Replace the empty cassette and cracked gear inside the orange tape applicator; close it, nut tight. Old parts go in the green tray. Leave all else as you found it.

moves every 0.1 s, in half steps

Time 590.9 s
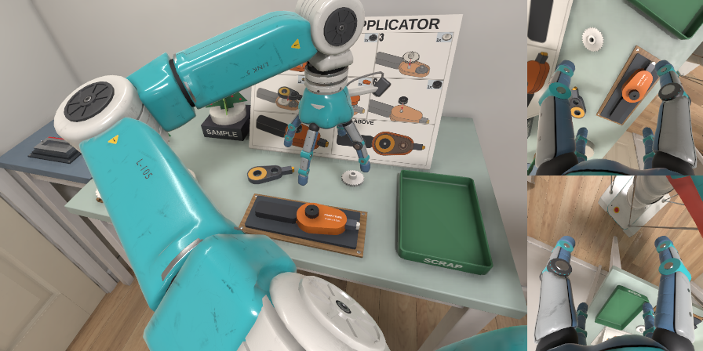C544 R583578275500600501419500558126t500427623i572500623m500572623r428500623e650526248 L518582347500600500582500442126t500573623i573500623m500427623r427500623e452543321

R500498498 L500498498t500499500i499500500m500501500r501500500
L497500496500508500500t500491500i491500500m500509500r509500500
L497502495500520500500t500488500i488500500m500512500r512500500
L494504491500528500500t500489500i489500500m500511500r511500500
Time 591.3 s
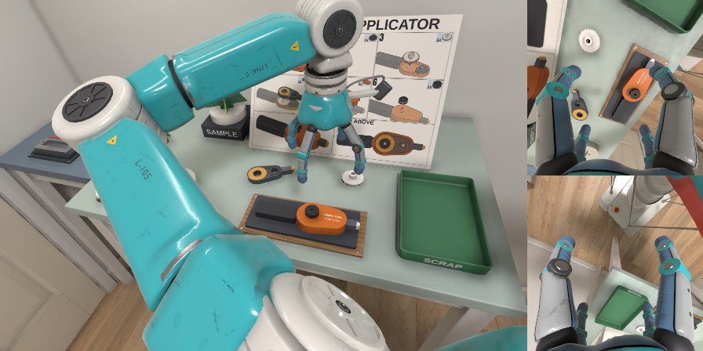C544 R583578275500600500419500558126t500427623i572500623m500572623r428500623e650526248 L518583347500600500576500435112t500563623i563500624m500437624r437500624e452543321

L494506489500534500500t500492500i489500500m500511500r511500500
L494504489500536500500t500494500i489500500m500511500r511500500
L494504489500536500500t500495500i489500500m500511500r511500500
L494506489500538500500t500495500i489500500m500511500r511500500
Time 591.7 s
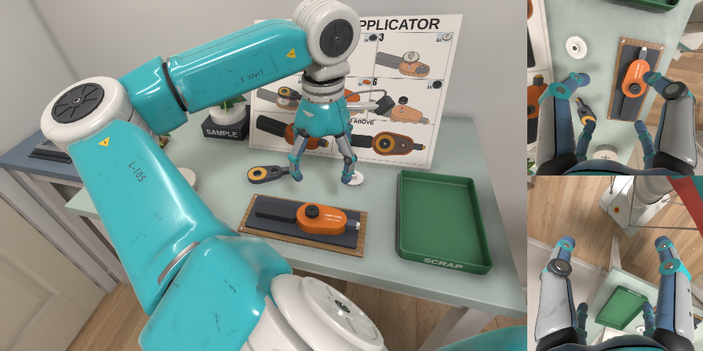C544 R583578275500600500419500558126t500427623i572500623m500572623r428500623e650526248 L517585345500600500556500417091t500555624i550500623m500450623r450500623e450542319

L494506489500538500500t500494500i489500500m500511500r511500500
L494506491500536500500t500492500i489500500m500511500r511500500
L494506491500536500500t500491500i488500500m500512500r512500500
L494506489500536500500t500491500i488500500m500512500r512500500
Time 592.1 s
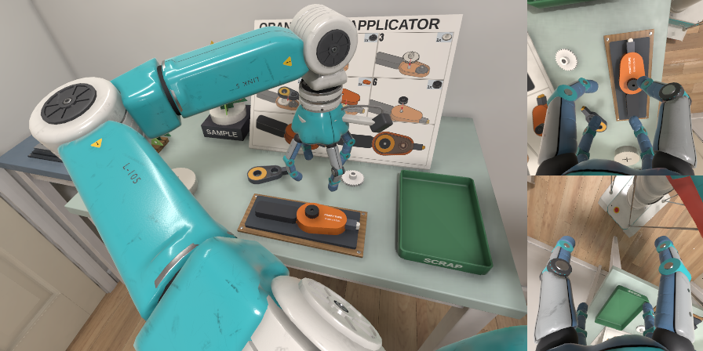C544 R583578275500600500419500558126t500427623i572500623m500572623r428500623e650526248 L516586343500600500531500405069t500545624i537500624m500463624r463500624e448542318

L494506489500536500500t500491500i488500500m500512500r512500500
L494506489500538500500t500488500i494500500m500506500r506500500
L494506489500538500500t500487500i495500500m500505500r505500500
L494506489500536500500t500498499i496500499m500504499r504500499
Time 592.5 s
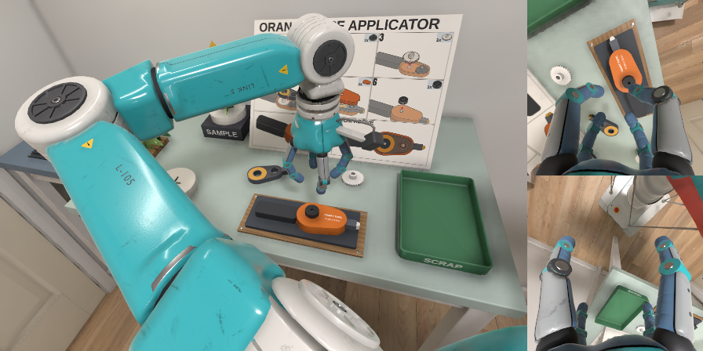C544 R583578275500600500419500558126t500427623i572500623m500572623r428500623e650526248 L515588341500600500506500400048t500533624i529500624m500471624r471500624e447540316

L494506489500536500500t500491497i483500494m500517494r517500494
L494506489500536500500t500495500i499500500m500501500r501500500
L494506491500536500500t500490498i491500497m500509497r509500497
L494506491500536500500t500500501i507500502m500493502r493500502
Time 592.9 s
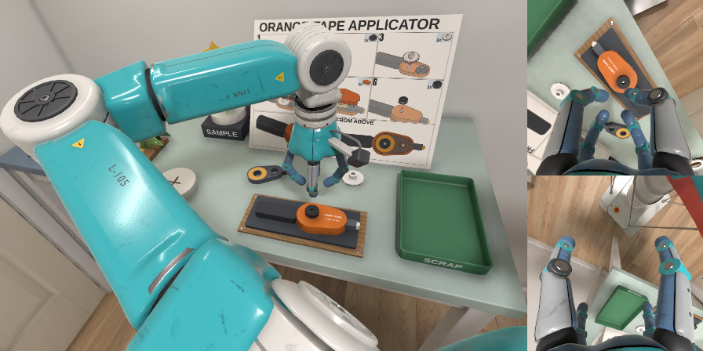C544 R583578275500600500419500558126t500427623i572500623m500572623r428500623e650526248 L513590339500600500476500403030t500524622i520500621m500480621r480500621e445539314

L494506489500536500500
L494504489500534500500t500503501
L494504491500532500500
L496502493500524500500
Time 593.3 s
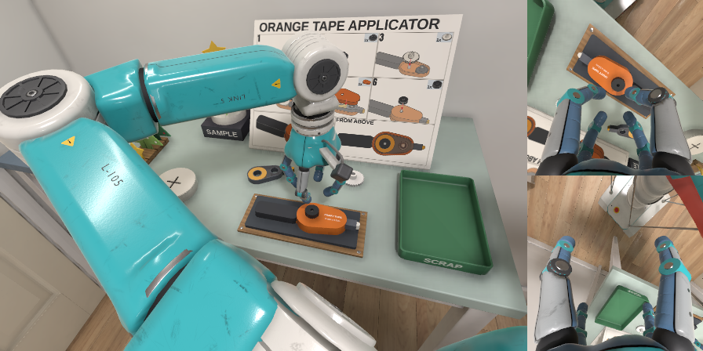C544 R583578275500600500419500558126t500427623i572500623m500572623r428500623e650526248 L512592337500600500453500412039t500527623i526500623m500474623r474500623e444536312

L499500496
hold
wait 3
L500496498
hold
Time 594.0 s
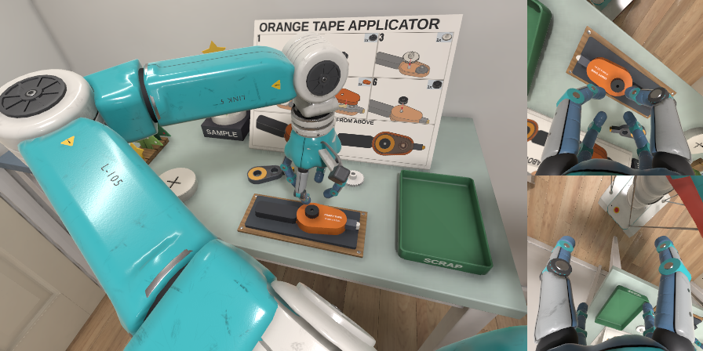C544 R583578275500600500419500558126t500427623i572500623m500572623r428500623e650526248 L512592337500600500451500413040t500527623i526500623m500474623r474500623e444536312

L498496498
hold
hold
L500500498
L499510494
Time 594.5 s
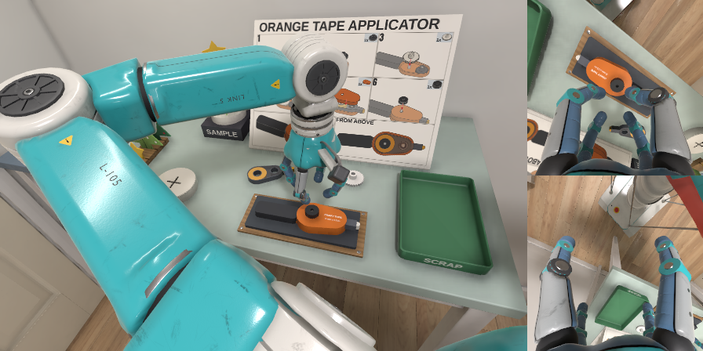C544 R583578275500600500419500558126t500427623i572500623m500572623r428500623e650526248 L512592337500600500451500413040t500527623i526500623m500474623r474500623e444536312

L498524490
L498536490
L498544490
L498538492
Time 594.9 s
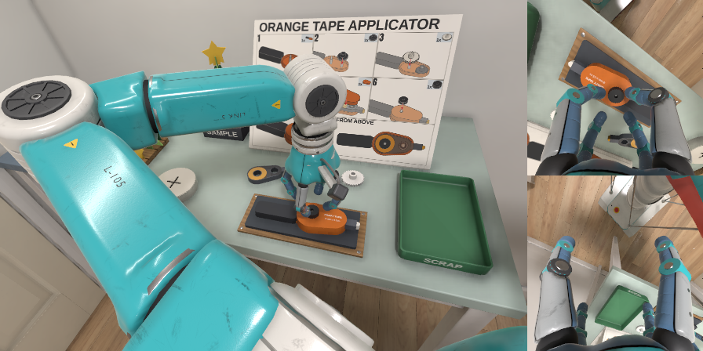C544 R583578275500600500419500558126t500427623i572500623m500572623r428500623e650526248 L512598335500600500451500413040t500527623i526500623m500474623r474500623e443538312

L499528496
L500514498
hold
hold
Lt500496500i497500500m500503500r503500500
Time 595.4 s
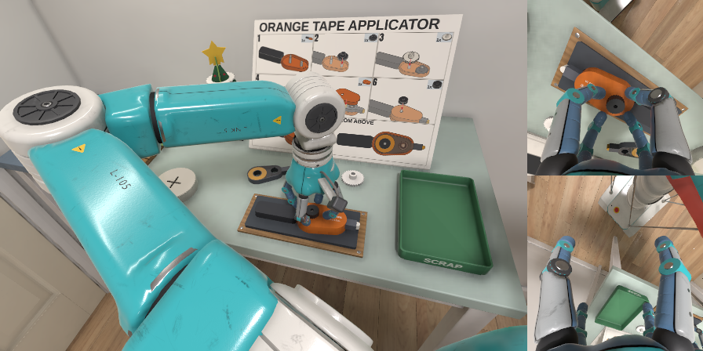C544 R583578275500600500419500558126t500427623i572500623m500572623r428500623e650526248 L512604334500600500451500413040t500527623i526500623m500474623r474500623e443540313

Lt500489500i489500500m500511500r511500500
Lt500497499i495500499m500505499r505500499
Lt500498500i498500500m500502500r502500500
Lt500499500i499500500m500501500r501500500
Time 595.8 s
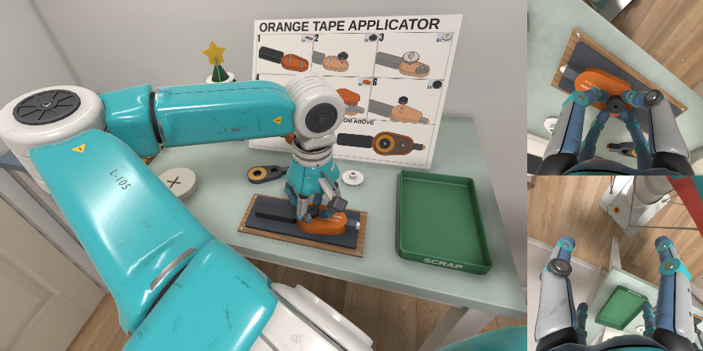C544 R583578275500600500419500558126t500427623i572500623m500572623r428500623e650526248 L512604334500600500451500413028t500521622i520500622m500480622r480500623e443540313

Lt500493498i492500497m500508497r509500497
Lt500489495i484500493m500516493r516500493
Lt500498500i499500500m500501500r499500500
Lt500497499i496500498m500505498r506500498
Lt500492497i488500495m500512495r513500494
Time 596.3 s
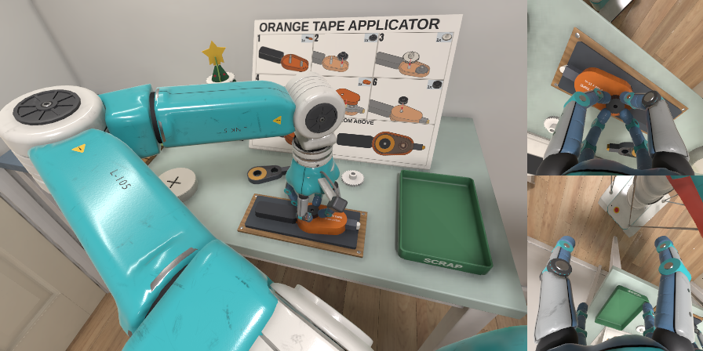C544 R583578275500600500419500558126t500427623i572500623m500572623r428500623e650526248 L512604334500600500451500413022t500518622i517500622m500482622r481500622e443540313

L498498498500492500500t500492496i489500495r513500494
L498498498500456500500
L500496498500416500500m500511495
L500496500502394500500
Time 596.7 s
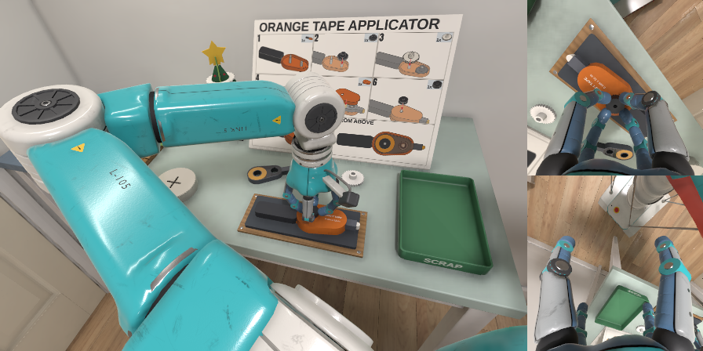C544 R583578275500600500419500558126t500427623i572500623m500572623r428500623e650526248 L512604334500600500481500402021t500517622i517500622m500483622r483500622e443540313

L500498500502392500500
L500498498500392498500
L500496498500390498500
L500496498500392500500
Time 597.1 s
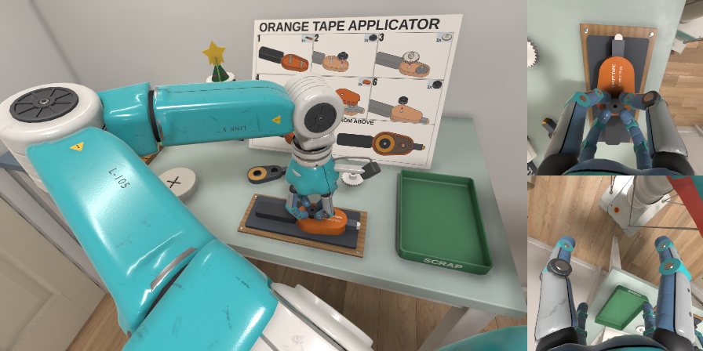C544 R583578275500600500419500558126t500427623i572500623m500572623r428500623e650526248 L512604334500600500558500418021t500517622i517500622m500483622r483500622e443539312

L500498498500392500500
L500498498502390500500
L498496498502390500500
L500496498500392500500
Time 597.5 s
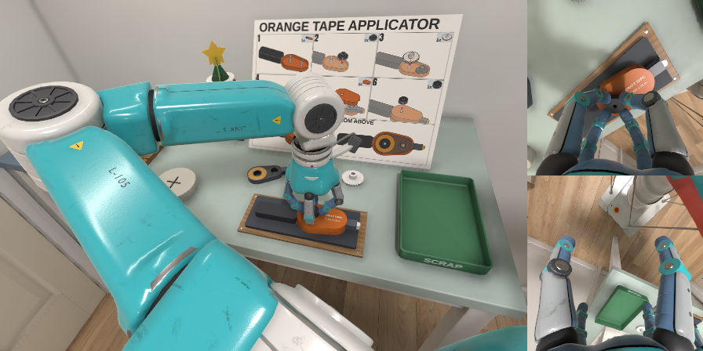C544 R583578275500600500419500558126t500427623i572500623m500572623r428500623e650526248 L512604334500600500599500486021t500517622i517500622m500483622r483500622e443539312

L500498498500392500500
L500498500500390500500
L500496498500390500500r511500495
L500498498500392500500
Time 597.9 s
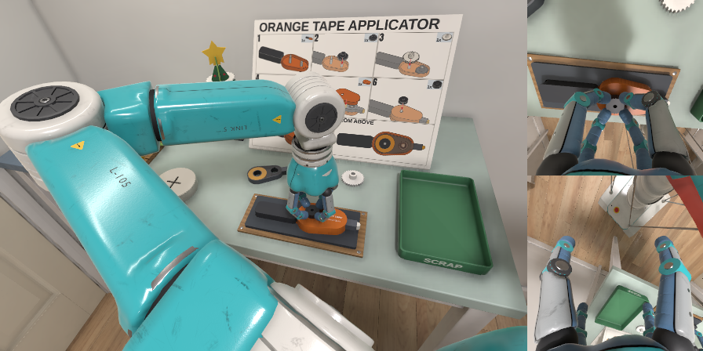C544 R583578275500600500419500558126t500427623i572500623m500572623r428500623e650526248 L512604334500600500579500561021t500517622i517500622m500483622r483500622e443539313

L500498498502392500500
L500498498502392500500
L500498498500390500500
L500498500500392500500
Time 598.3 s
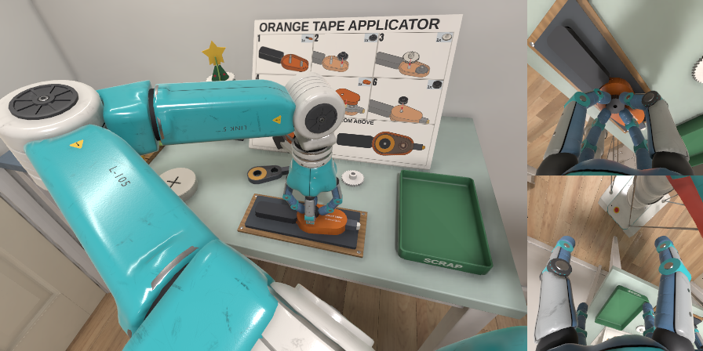C544 R583578275500600500419500558126t500427623i572500623m500572623r428500623e650526248 L512604334500600500521500598021t500517622i517500622m500483622r483500622e443539312

L500498500500392500500t500493497
L500498498500390500500i489500495m500512494r512500495
L500498498500390500500r511500495
L500498498502392500500i490500495m500511495
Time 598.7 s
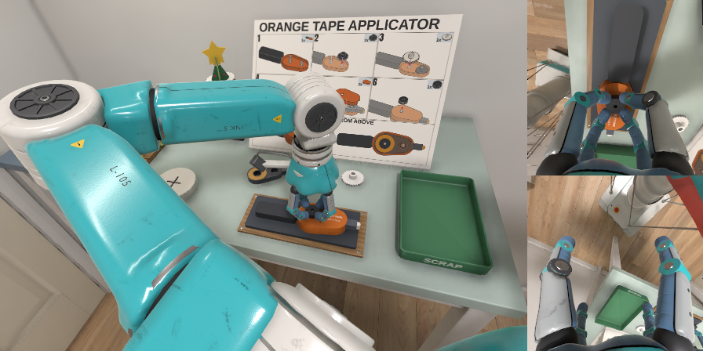C544 R583578275500600500419500558126t500427623i572500623m500572623r428500623e650526248 L512604334500600499444500583020t500517622i517500622m500483622r483500622e444539313

L500498500502392500500
L500498500500390500500
L500498500500398500500t500495497i492500496m500508496r508500496
L498498498500436500500t500498499i497500499m500503499r503500499
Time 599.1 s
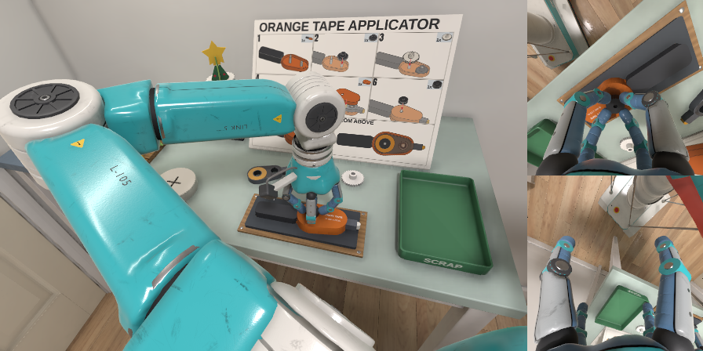C544 R583578275500600500419500558126t500427623i572500623m500572623r428500623e650526248 L512604334500600500400500509021t500517622i517500622m500483622r483500622e444539313

L498498498500488500500t500501500i501500500m500499500r499500500
L500498498500544500500t500502500i502500500m500498500r498500500
L500498500500588500500t500503500i503500500m500497500r497500500
L500498500500610500500t500503500i503500500m500497500r497500500
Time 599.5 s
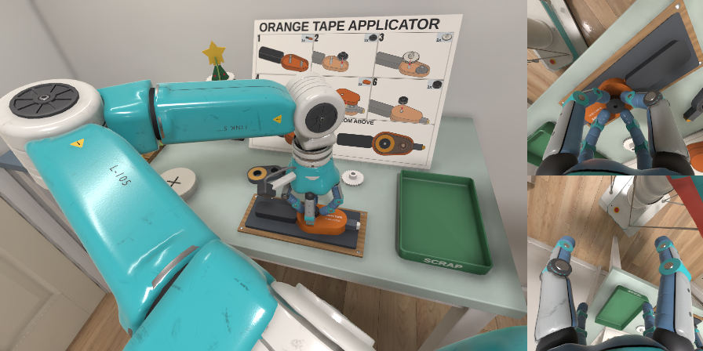C544 R583578275500600500419500558126t500427623i572500623m500572623r428500623e650526248 L512604334500600500405500532026t500520622i519500622m500481622r480500622e444538313

L500496498500612500500
L500496498500612500500t500502500i502500500m500498500r498500500
L498498498500612500500t500502501i502500501m500498501
L498498500500612500500i503500501m500498501r498500501
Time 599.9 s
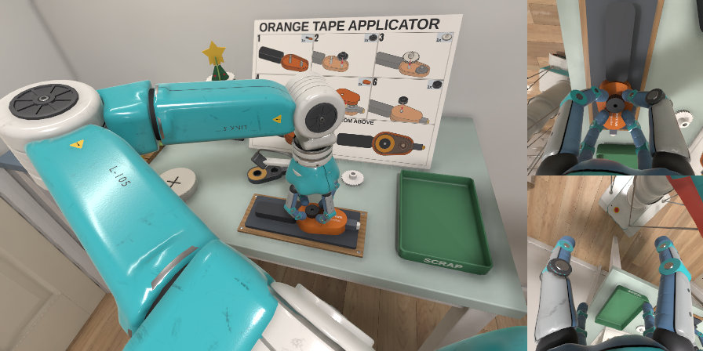C544 R583578275500600500419500558126t500427623i572500623m500572623r428500623e650526248 L512604334500600500460500592031t500522622i522500622m500478622r478500622e443539312

L500498500500612500500t500502501m500498501e504494501
L500498498500612500500t500501500
L500496498500612500500
L500496498500612500500m500499500
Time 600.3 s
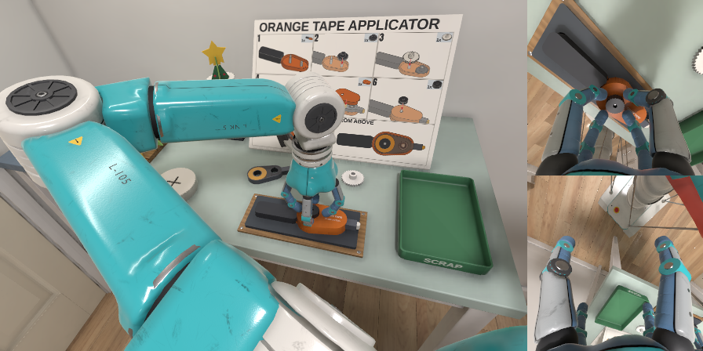C544 R583578275500600500419500558126t500427623i572500623m500572623r428500623e650526248 L512603334500600500540500591034t500524623i524500623m500477623r476500623e444537312

L500498500500612500500
L500498500500612500500
L500498498500612500500
L500498498500612500500
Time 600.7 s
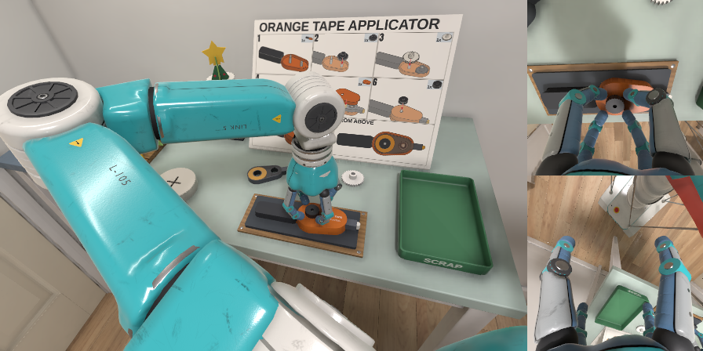C544 R583578275500600500419500558126t500427623i572500623m500572623r428500623e650526248 L512603334500600500591500542035t500524623i524500623m500476623r476500623e444538312

L500496498500612500500
L500496500500612500500
L498498500500612500500
L498498498500612500500
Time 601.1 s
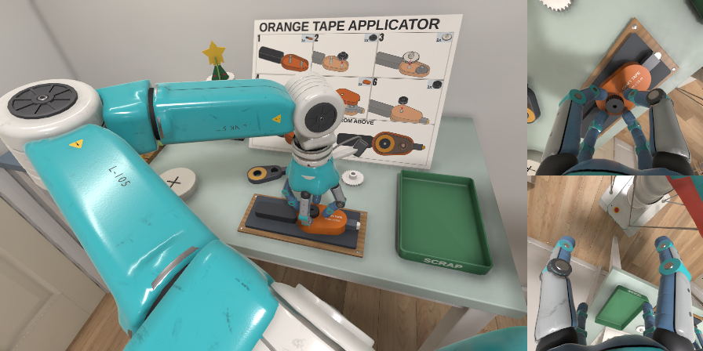C544 R583578275500600500419500558126t500427623i572500623m500572623r428500623e650526248 L512603334500600500587500451035t500524623i524500623m500476623r476500623e443538312

L500498498500610500500
L500498498500610500500
L500498500500612500500
L500496500500614500500
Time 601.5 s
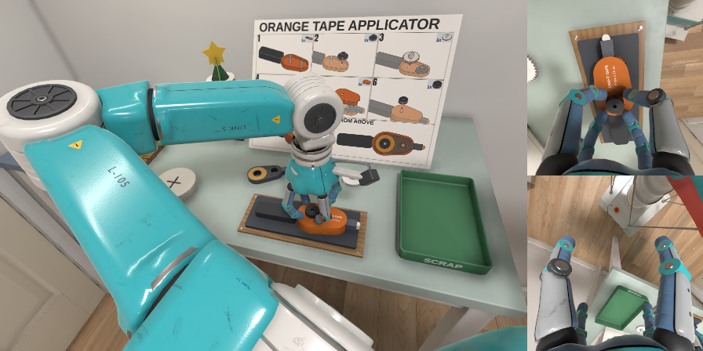C544 R583578275500600500419500558126t500427623i572500623m500572623r428500623e650526248 L512604334501600500524500403035t500524623i524500623m500476623r476500623e443539312

L500496498500614500500
L498498498500612502500
L498498498500610502500t500496500i497500500m500504500r505500500
L500498500500612500500t500495500i496500500m500505500
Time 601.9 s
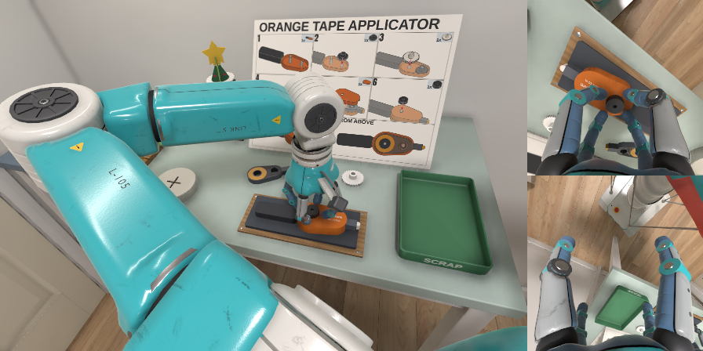C544 R583578275500600500419500558126t500427623i572500623m500572623r428500623e650526248 L512604334500600500453500412035t500524623i524500623m500476623r476500623e443539312

L500498500500604500500i496500500m500505500r506500500
L500496498500566500500t500495500i496500500m500505500r505500500
L500496498500524500500t500496500i496500500m500505500
Lt500498499i497500499m500504498r504500498
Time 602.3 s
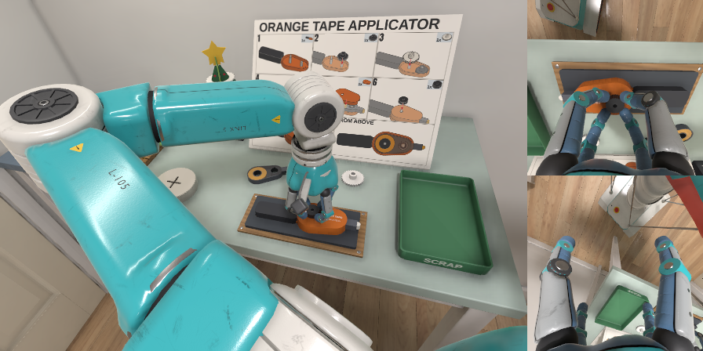C544 R583578275500600500419500558126t500427623i572500623m500572623r428500623e650526248 L512603334500600500411500454023t500518623i519500623m500482624r482500624e443540312

Lt500495497i493500496m500508495r510500495
L500498498500492500500t500492495i488500494m500513493r514500492
L500498498500454500500r514500493
L500496498500412500500
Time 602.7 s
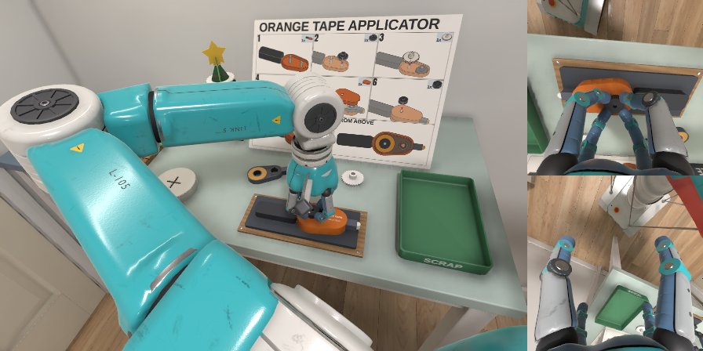C544 R583578275500600500419500558126t500427623i572500623m500572623r428500623e650526248 L512604334500600500414500449021t500517622i517500622m500483622r483500623e443540312

L500496498500392500500r513500494
L500496498500388500500
L500496498500388500500
L500496500502388500500
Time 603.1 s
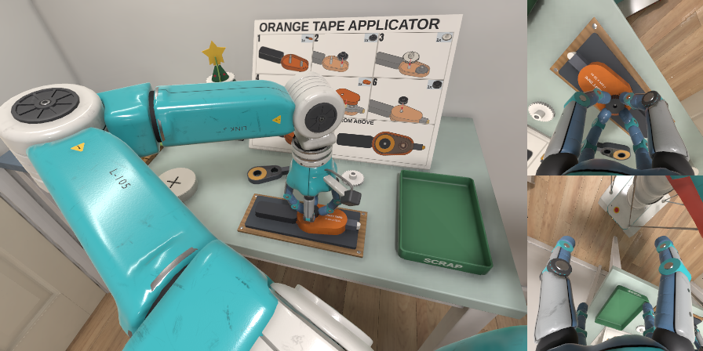C544 R583578275500600500419500558126t500427623i572500623m500572623r428500623e650526248 L512604334500600500486500401021t500517622i517500622m500483622r483500623e443540312

L500496500502388500500
L500496498500386500500
L500496498500388498500
L500496498502388500500
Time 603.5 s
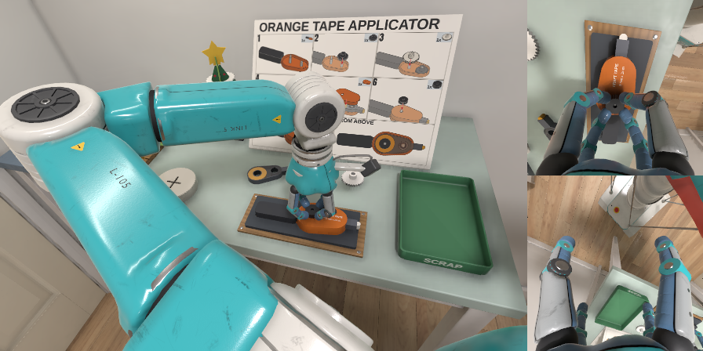C544 R583578275500600500419500558126t500427623i572500623m500572623r428500623e650526248 L512604334500600500563500423020t500517622i517500622m500483622r483500623e443539312

L500496498502386500500
L500498498500388500500
L500498498500388500500
L500496500500388500500
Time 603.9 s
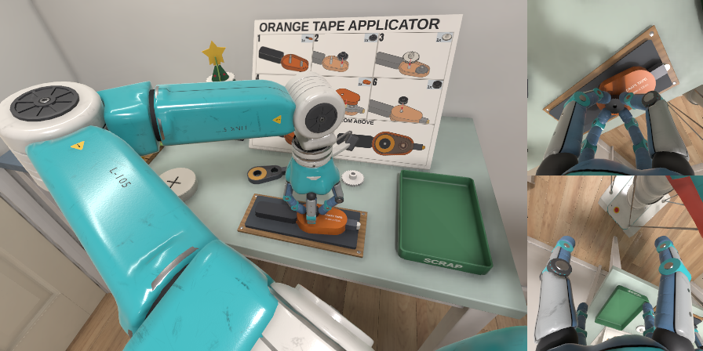C544 R583578275500600500419500558126t500427623i572500623m500572623r428500623e650526248 L512604334500600500600500495020t500517622i517500622m500483622r483500623e443539313

L500496498502386500500
L500496498502388500500
L500496498500388500500
L498496500500386500500
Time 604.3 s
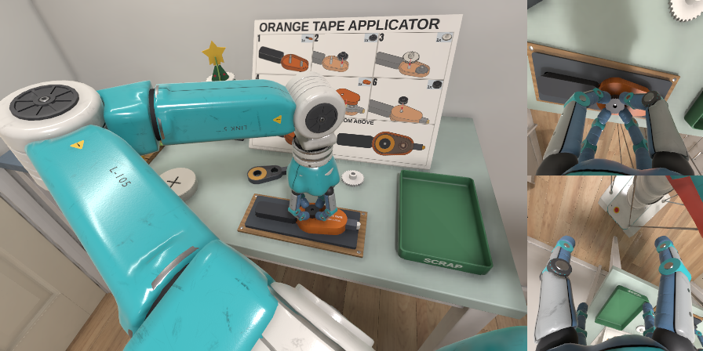C544 R583578275500600500419500558126t500427623i572500623m500572623r428500623e650526248 L512603334500600500571500570021t500517622i517500622m500483622r483500623e444539313

L498496500500388500500
L500496498502388500500
L500498498502388500500
L500498498500388500500
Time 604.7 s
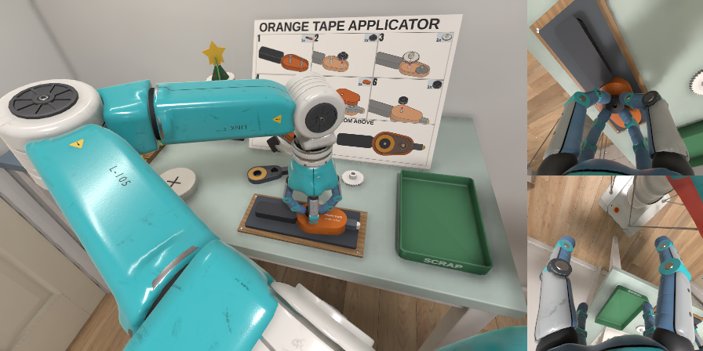C544 R583578275500600500419500558126t500427623i572500623m500572623r428500623e650526248 L512604334500600500496500600021t500517622i517500622m500483622r483500623e444538312

L500496498500388500500
L500496498500388500500
L500496500500386500500
L500496500500386500500
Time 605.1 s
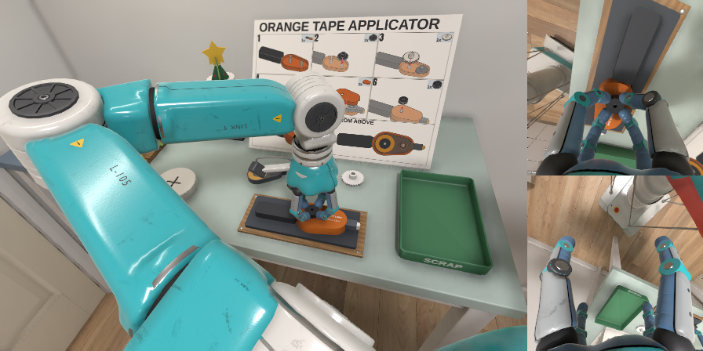C544 R583578275500600500419500558126t500427623i572500623m500572623r428500623e650526248 L512603334500600500423500563021t500517622i517500622m500483622r483500623e444538313

L500498498502388500500
L498498498502396500500t500495497i492501496m500509496r510501495
L498496498500436500500t500498499i497500499m500503499r503500499
L500496498500486500500t500501500i501500500m500499500r499500500
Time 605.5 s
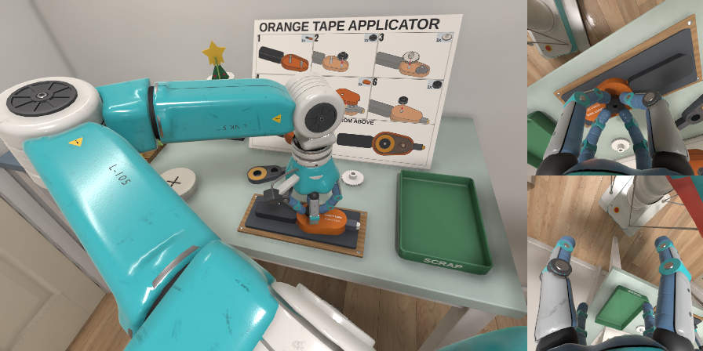C544 R583578275500600500419500558126t500427623i572500623m500572623r428500623e650526248 L512603334500600500400500503021t500517622i517500622m500483622r483500623e444538312

L500498498500544500500t500502500i502500500m500498500r498500500
L500498498500588500500t500503500i503500500m500497500r497500500
L500498500498608500500t500503500i503500500m500497500r497500500
L500496500500612500500
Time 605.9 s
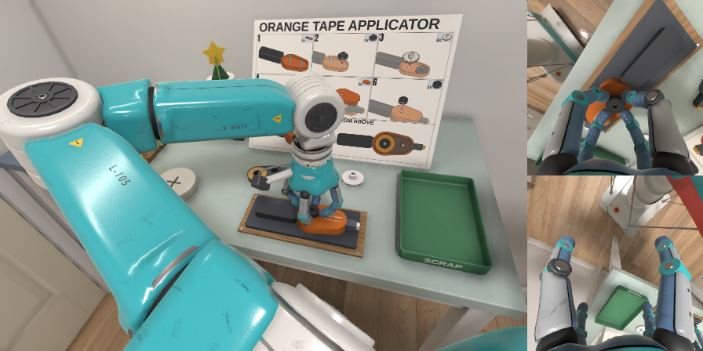C544 R583578275500600500419500558126t500427623i572500623m500572623r428500623e650526248 L512603334500600500414500551027t500521622i520500622m500480623r480500623e444538312

L500496498500612500500t500502500i502500500m500497500r496500500
L500496498500612500500t500502501i502500501
L500498498500612500500i502500501m500498501
L498498500500612500500
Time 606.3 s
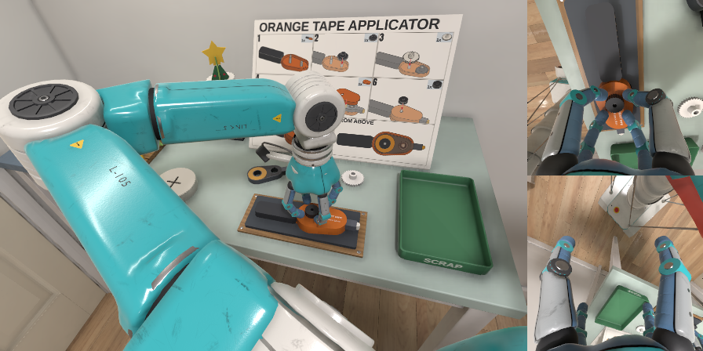C544 R583578275500600500419500558126t500427623i572500623m500572623r428500623e650526248 L512603334500600500479500598033t500523623i523500623m500477623r476500623e444539312

L498498498500612500500t500501500i501500500m500499500
L500498498500612500500i501500500m500499500
L500498498500614500500
L500496500500612500500
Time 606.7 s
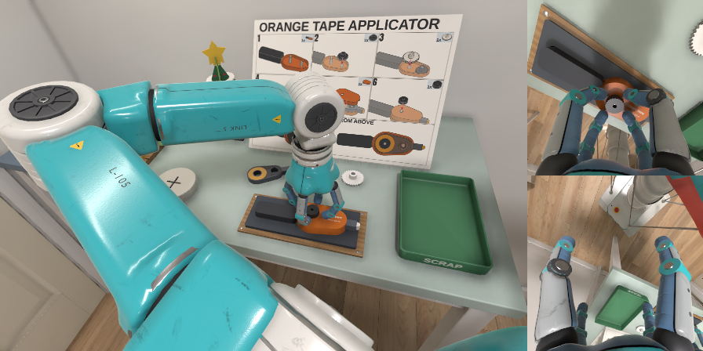C544 R583578275500600500419500558126t500427623i572500623m500572623r428500623e650526248 L512603334500600500559500581035t500524623i524500623m500476623r476500623e443539312

L500496500500612500500e500496500
L500498498500612500500
L500498498500612500500
L498498498500612500500
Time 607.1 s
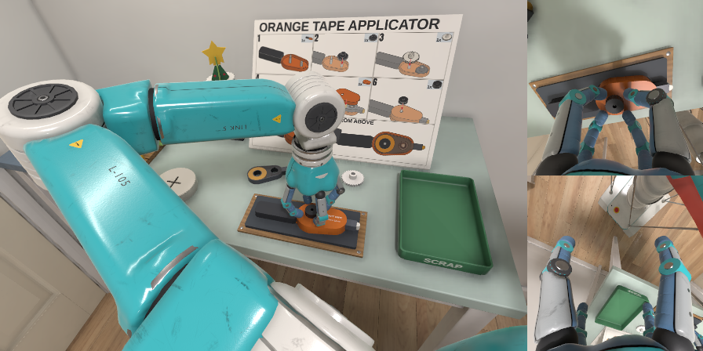C544 R583578275500600500419500558126t500427623i572500623m500572623r428500623e650526248 L512603334500600500598500522035t500524623i524500623m500476623r476500623e443539312

L498498500500612500500
L500496498500610500500
L500496498500610500500
L500498498500612500500
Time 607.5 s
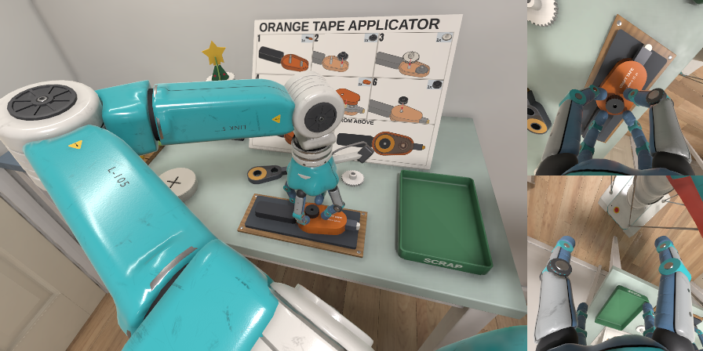C544 R583578275500600500419500558126t500427623i572500623m500572623r428500623e650526248 L512603334500600500576500435035t500524623i524500623m500476623r476500623e443539312

L500498500500614500500
L500498500500614500500
L500498500500612500500
L500496498500610500500
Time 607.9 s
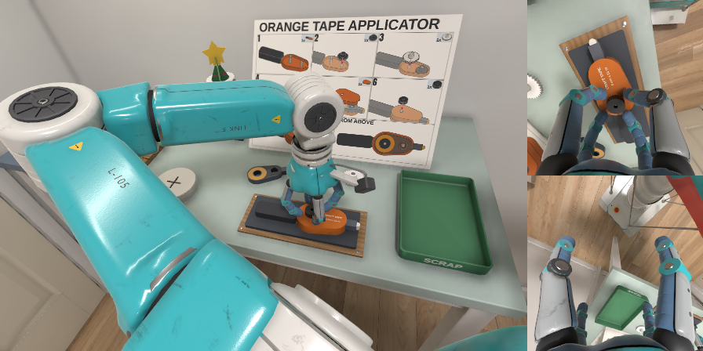C544 R583578275500600500419500558126t500427623i572500623m500572623r428500623e650526248 L512603334501600500502500400035t500524623i524500623m500476623r476500623e443539312

L498496498500610502500
L498498498500612502500t500496500i496500500m500504500r504500500
L500498498500612500500i495500500m500505500r505500500
L500498500498604500500t500495500i495500500m500505500r505500500
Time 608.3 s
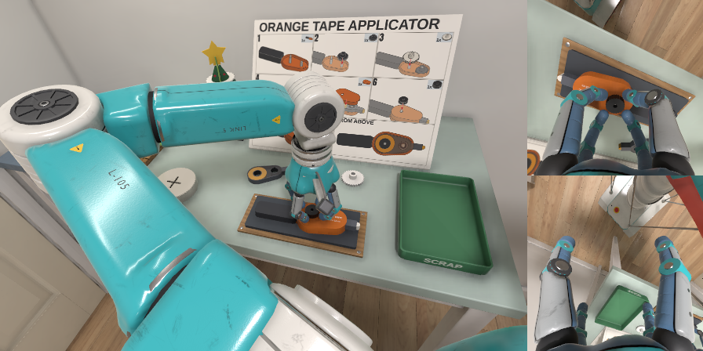C544 R583578275500600500419500558126t500427623i572500623m500572623r428500623e650526248 L512603334500600500428500431030t500521623i521500623m500478623r478500623e443540312

L500498500500566500500t500495500i495500500m500505500r505500500
Lt500495500i496500500m500504500r504500500
L500496498500504500500t500497498i494500497m500506497r506500497
Lt500492495i487500493m500513493r513500493
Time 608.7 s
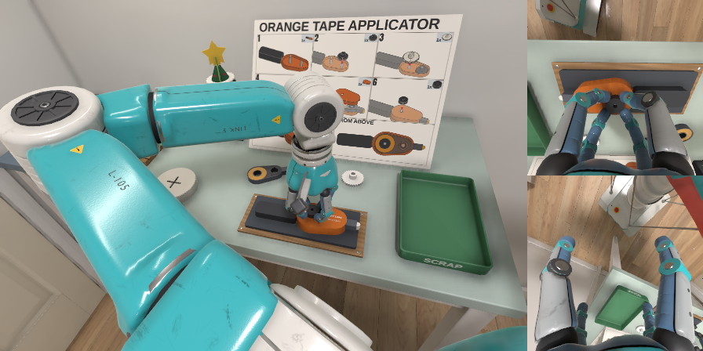C544 R583578275500600500419500558126t500427623i572500623m500572623r428500623e650526248 L512603334500600500411500455022t500518623i518500623m500482623r482500623e443540312

Lt500488493i481500489m500519489r519500489
Lm500517491
L500496498500492500500i483500491
L500496498500454500500r517500491
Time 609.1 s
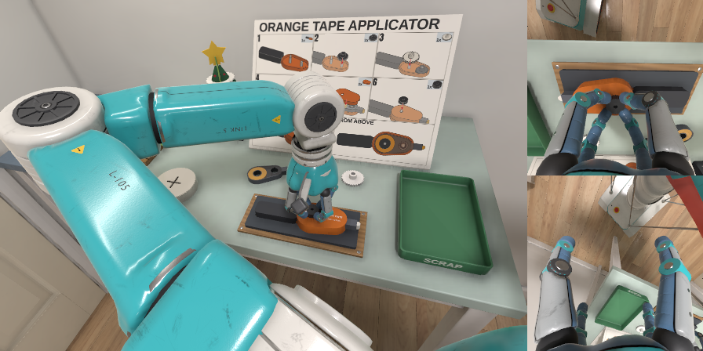C544 R583578275500600500419500558126t500427623i572500623m500572623r428500623e650526248 L512603334500600500412500453020t500517622i516500622m500484622r483500622e443540312

L500496500500412500500
L500496498502390500500
L500496498502388500500
L500498498500388500500
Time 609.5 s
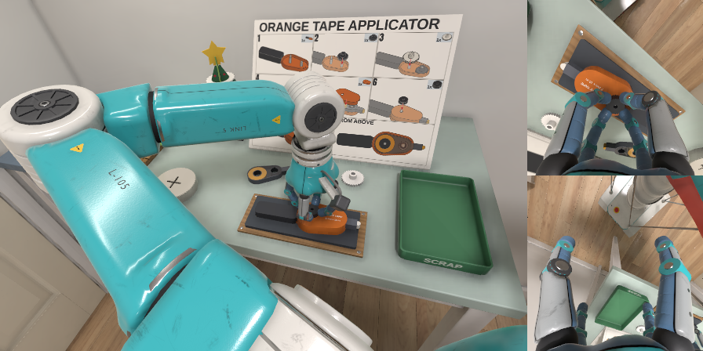C544 R583578275500600500419500558126t500427623i572500623m500572623r428500623e650526248 L512603334500600500465500406020t500517622i516500622m500484622r483500622e443540312

L500498498500388500500
L500496498500386500500
L500496498502386500500
L500496498502388500500
